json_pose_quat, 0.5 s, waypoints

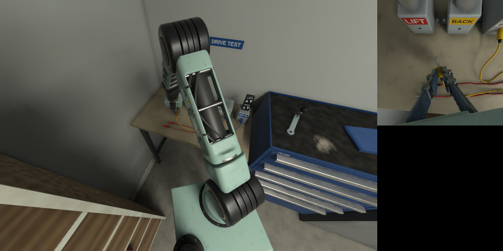R 602 86 75, 26 -7 -96, -25 -97 0, 14. Camera -7 120 714, 60 -12 -79, -20 -98 0
{"arm": {"position": [0.602, 0.086, 0.075], "rotation": [0.019, 0.983, -0.123, 0.135], "gripper": 0.014}}

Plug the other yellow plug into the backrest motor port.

{"arm": {"position": [0.604, 0.049, 0.058], "rotation": [0.041, 0.952, -0.272, 0.134], "gripper": 0.000}}
